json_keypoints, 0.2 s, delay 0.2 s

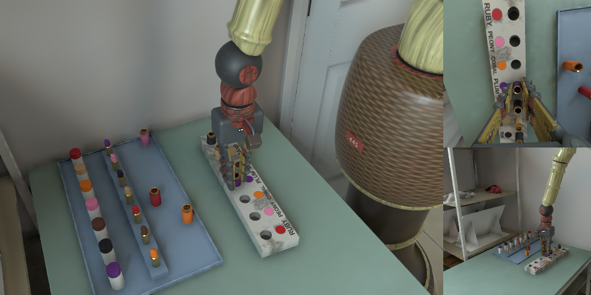R 511 -13 833, 0 0 -100, 100 -5 0, 20. Base. Camera 799 549 1480, -31 -68 -67, -91 42 0
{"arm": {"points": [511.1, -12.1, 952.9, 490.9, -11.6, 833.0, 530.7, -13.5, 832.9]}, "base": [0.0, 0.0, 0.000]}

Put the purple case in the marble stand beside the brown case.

{"arm": {"points": [511.7, -12.2, 952.4, 484.3, -11.4, 832.5, 538.2, -14.0, 832.3]}, "base": [0.1, 0.0, 0.000]}
